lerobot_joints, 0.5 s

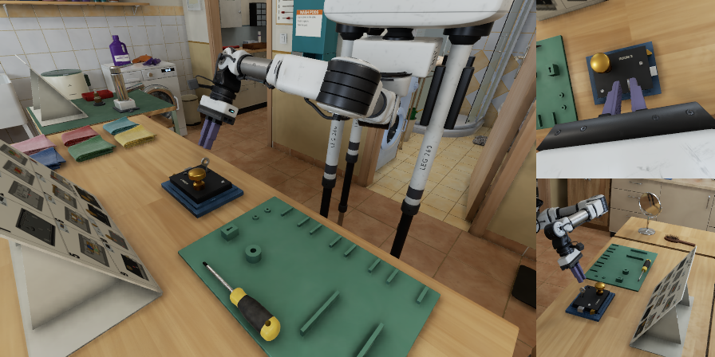R joints -8 110 81 119 99 93 -101, 584 -359 131, 50 -11 -86, -21 -98 1, 16. Torso joints 597. Base. Camera 1050 165 435, -70 -48 -52, -56 83 -1
{"j1.pos": -8.0, "j2.pos": 109.5, "j3.pos": 81.1, "j4.pos": 119.4, "j5.pos": 99.3, "j6.pos": 93.2, "j7.pos": -100.5, "grip.pos": 14, "t1.pos": 597.2, "forward.pos": 0.0, "left.pos": 0.0, "turn_left.pos": 0.0}

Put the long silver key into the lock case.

{"j1.pos": -12.6, "j2.pos": 112.0, "j3.pos": 73.9, "j4.pos": 125.6, "j5.pos": 93.3, "j6.pos": 96.5, "j7.pos": -102.7, "grip.pos": 14, "t1.pos": 597.2, "forward.pos": -0.1, "left.pos": 0.0, "turn_left.pos": 0.0}
